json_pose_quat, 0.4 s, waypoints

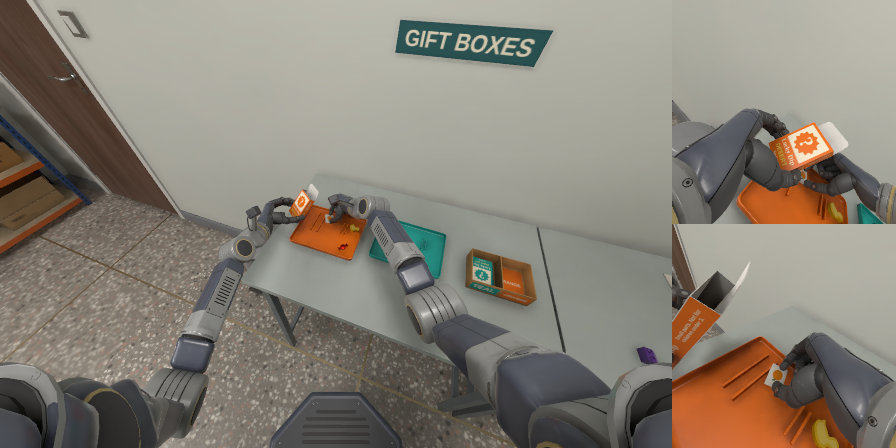R 698 16 20, 5 46 -89, 99 8 10, 10, tips 15 29 123, 16 64 125, 7 43 69, -9 41 61, -21 40 55. L 652 129 100, 47 -81 -34, -87 -50 -2, 53, tips 16 -11 124, 24 -79 126, 7 -78 126, -10 -43 56, -22 -42 51. Base. Head 0 49. Camera 112 1 649, 66 0 -75, 0 -100 0
{"right": {"position": [0.698, 0.016, 0.020], "rotation": [0.137, -0.649, -0.723, -0.192], "gripper": 0.010, "thumb": [0.015, 0.029, 0.123], "index": [0.016, 0.064, 0.125], "middle": [0.007, 0.043, 0.069], "ring": [-0.009, 0.041, 0.061], "little": [-0.021, 0.040, 0.055]}, "left": {"position": [0.652, 0.129, 0.100], "rotation": [0.281, 0.706, -0.417, 0.499], "gripper": 0.053, "thumb": [0.016, -0.011, 0.124], "index": [0.024, -0.079, 0.126], "middle": [0.007, -0.078, 0.126], "ring": [-0.010, -0.043, 0.056], "little": [-0.022, -0.042, 0.051]}, "base": [0.000, 0.000, 0.000], "head": [0.001, 0.849]}

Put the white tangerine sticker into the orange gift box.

{"right": {"position": [0.703, 0.014, 0.170], "rotation": [0.010, -0.607, -0.793, -0.041], "gripper": 0.008, "thumb": [0.015, 0.030, 0.123], "index": [0.016, 0.063, 0.124], "middle": [0.006, 0.043, 0.069], "ring": [-0.010, 0.041, 0.061]}, "left": {"gripper": 0.038, "thumb": [0.016, -0.022, 0.123], "index": [0.023, -0.074, 0.125], "middle": [0.006, -0.073, 0.124], "ring": [-0.010, -0.043, 0.055], "little": [-0.021, -0.041, 0.052]}, "head": [0.003, 0.849]}
